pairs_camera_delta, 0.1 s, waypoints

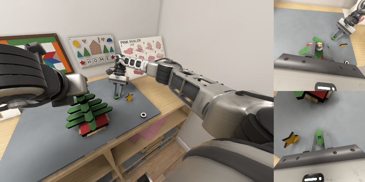R -122 23 563, -15 97 18, -96 -19 23, 25. L -206 3 320, -20 11 97, 96 -18 22, 25. Base. Head -31 39. Camera 404, 0 -77 -63

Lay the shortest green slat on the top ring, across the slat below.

R: position x=+0 y=-1 z=-1 rotation rx=+0.0 ry=+0.5 rz=+0.3 grip=-25 | L: position x=+0 y=+0 z=+0 rotation rx=+0.1 ry=+0.0 rz=-0.1 grip=-25 | base forward=+0 left=+0 turn_left=+0.0 | head pan=+0.4 tilt=+0.0
